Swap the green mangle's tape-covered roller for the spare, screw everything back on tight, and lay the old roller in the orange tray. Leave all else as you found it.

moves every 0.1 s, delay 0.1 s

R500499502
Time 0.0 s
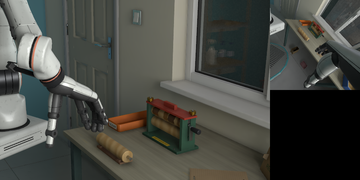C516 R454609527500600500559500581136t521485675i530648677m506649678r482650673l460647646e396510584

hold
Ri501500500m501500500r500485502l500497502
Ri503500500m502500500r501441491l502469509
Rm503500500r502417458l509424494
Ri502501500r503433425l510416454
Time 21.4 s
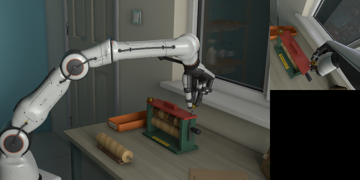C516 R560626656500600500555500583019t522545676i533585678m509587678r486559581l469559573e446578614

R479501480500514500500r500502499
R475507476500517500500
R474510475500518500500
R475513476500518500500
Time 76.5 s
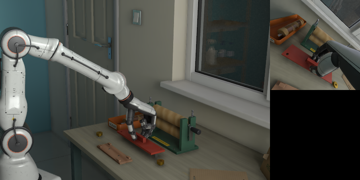C516 R507667666500600500586500551022t522543677i534588678m509584678r486557594l469556584e395557609

Rt499504500i500496500m500501500
Rt499505500i500495500
Rt500499500i500495500
Ri500498500
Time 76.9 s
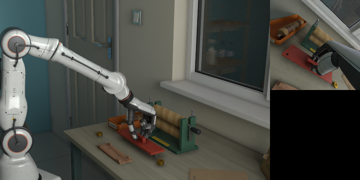C516 R507667666500600500586500551015t521548677i534584678m509584678r486557594l469556584e395557609

Rt501514496i499495498m500493497r500500498l501500499
Rt503529490i498489495m499487494r500500496l501501496
R500500499t504537485i497483493m499483492r500500496
Rt504534486r500500496l501501496
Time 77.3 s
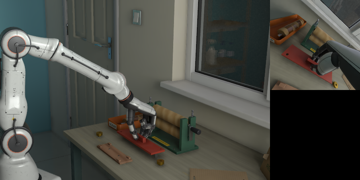C516 R506667666500600500586500551011t522550676i534582678m509582677r486557592l470556583e395557609

R500498500r500500496l501501497
R500489500r500500496l500501497
R502478501r500501496l500501497
R510464504r500501496l500501497
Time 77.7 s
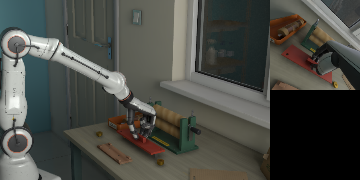C516 R506666666500600500586500551010t522551676i534582678m509582677r486557587l470558578e394557609

R516454508
R520450509r499501496l500501497
R522450510
R523450510
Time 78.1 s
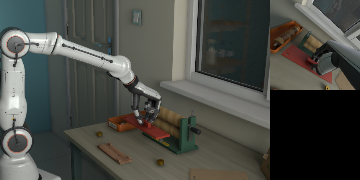C516 R513648668500600500586500551010t522551676i534582678m509582677r486558582l469559574e394557609

R522451510500499500500r500502499l500500499
R522452510
R524453511
R530459514r499502499
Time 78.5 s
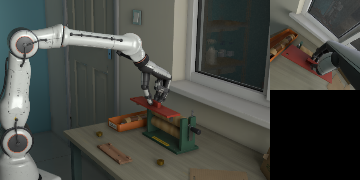C516 R523627673500600499586500552010t522551676i534582678m509582677r486560580l469560573e402558612

R535472516
R532497514
R525516511
R513523506
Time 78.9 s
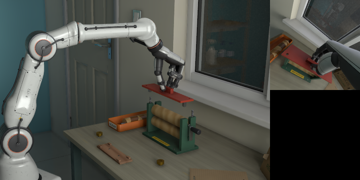C516 R537616679499600499586501552010t522551676i534582678m509582677r485561579l469560572e417562619

R503519502
R498509499
R498500499
hold
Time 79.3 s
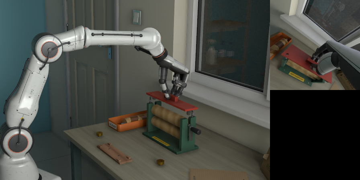C516 R541625681500600499585501552010t522551676i534582678m509582677r485561579l469560572e420563620

hold
R498499500501500498500
R498501499
R498503499500500498500
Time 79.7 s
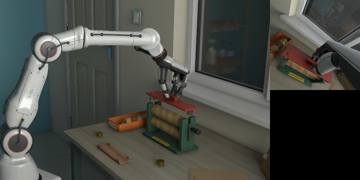C516 R541625681501600500586499552010t522551676i534582678m509582677r485561579l469560572e419563619

R499504499
R499505499
R499506499
R499509500
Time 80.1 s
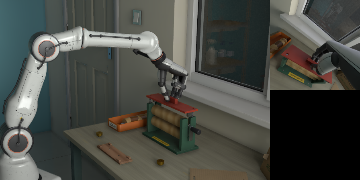C516 R541629680503600500586498552010t522551676i534582678m509582677r485561579l469560572e418563619

R498510500
R498510499
R499509499
Rt504532487i496482493m498482491
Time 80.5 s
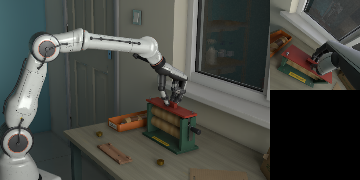C516 R540633681503600500585498552010t522551676i534582678m509582677r485561579l469560572e418563619

hold
hold
R499501499t502517495i498491497m500491496
Rt501500500i501500500m501500500
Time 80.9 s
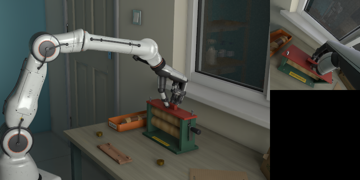C516 R540635681503600500585498552010t521551676i534582678m508582677r485561579l469560572e418563619

Rt500499500i500501500m501501500
Rt500499500i500502500m500502500
Rt500499500i500502500m500502500
Rt500498500i500502500m500503500
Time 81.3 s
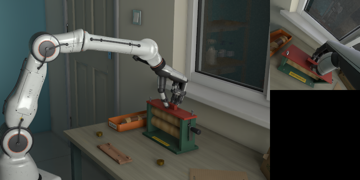C516 R540635680503600500585497552015t522548676i534584678m509584678r485561579l469560572e418563619

Rt500491500i500508500m500508500r500498505l501497503
Rt500483500i500513500m500513500l500498504
Rt500481500i500512500m500511500r500498509l501498508
Rt500484500r500498507l501500505
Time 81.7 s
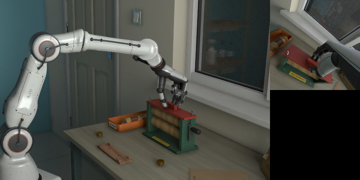C516 R540635680503600500586498552036t522538676i534595678m509595678r485559584l468557576e418563619

Rt500494500r500500505
Rt500503500r500500503l500500502
R499494500t500506501r500500503l500500502
R499484500t500505501l500500502
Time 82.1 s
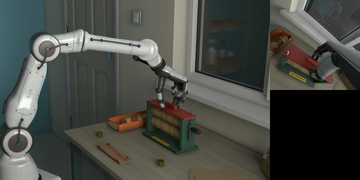C516 R540635680503600500585498552048t522530676i534599678m509599678r486558591l469557581e418563619

R493476501r500499502l501500502
R482473502500498500500
R468481505500496500500l501499501
R456495507500494501500
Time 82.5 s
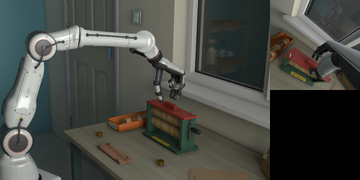C516 R533625682503600500584497554044t522533677i534599678m509599678r486557594l470556584e412561617

R450511508500494501500l501499501
R451522508500494501500
R453527508500494501500
R453530508500494501500
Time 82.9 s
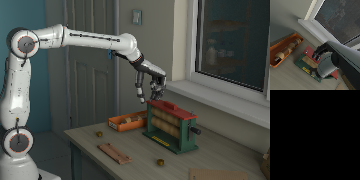C516 R512634686503600501579497562044t522533677i534599678m509599678r486557594l470556584e397558612

R454529507500494501500
R454530507500494502500
R455530507500494502500
R455531508500494501500
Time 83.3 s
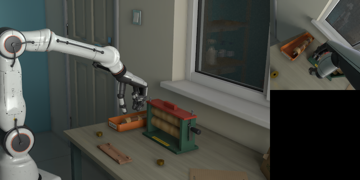C516 R494645689502600501574498568044t522533677i534599678m509599678r486557594l470556584e390557608

R454530508500494501500
R455529507500494502500
R456529507500494502500
R459527507501495501500
